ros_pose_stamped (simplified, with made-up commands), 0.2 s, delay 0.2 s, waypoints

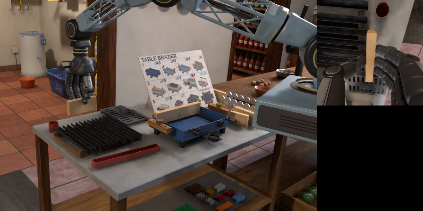R 922 93 127, -4 2 -100, 97 -25 -5, 15, tips 0 -19 175, 30 18 178, 0 18 178, -30 19 178. Base. Camera -73 1109 599, 49 -80 -33, -84 -54 5
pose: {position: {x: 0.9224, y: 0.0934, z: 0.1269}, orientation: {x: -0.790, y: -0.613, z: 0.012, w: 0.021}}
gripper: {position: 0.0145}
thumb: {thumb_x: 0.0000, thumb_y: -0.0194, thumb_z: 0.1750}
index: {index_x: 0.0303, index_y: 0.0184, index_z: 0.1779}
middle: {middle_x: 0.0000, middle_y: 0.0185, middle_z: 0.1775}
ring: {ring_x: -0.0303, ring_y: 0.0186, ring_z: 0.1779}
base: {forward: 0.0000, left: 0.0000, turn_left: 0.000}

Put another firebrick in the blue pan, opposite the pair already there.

pose: {position: {x: 0.8368, y: 0.0645, z: 0.1762}, orientation: {x: -0.793, y: -0.609, z: 0.018, w: 0.022}}
gripper: {position: 0.0003}
thumb: {thumb_x: 0.0000, thumb_y: -0.0018, thumb_z: 0.1672}
index: {index_x: 0.0303, index_y: 0.0076, index_z: 0.1739}
middle: {middle_x: 0.0000, middle_y: 0.0088, middle_z: 0.1744}
ring: {ring_x: -0.0303, ring_y: 0.0079, ring_z: 0.1742}
base: {forward: 0.0000, left: 0.0000, turn_left: -0.001}
